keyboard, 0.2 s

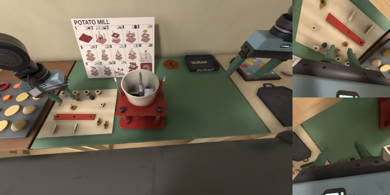R 326 229 249, 1 100 0, -99 1 11, 81. L -341 347 226, 1 100 0, -92 1 -38, 41. Base. Head -4 56. Camera 452, 0 83 55, 100 0 0

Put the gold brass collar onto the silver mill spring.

L> a19 f27 s1 q1
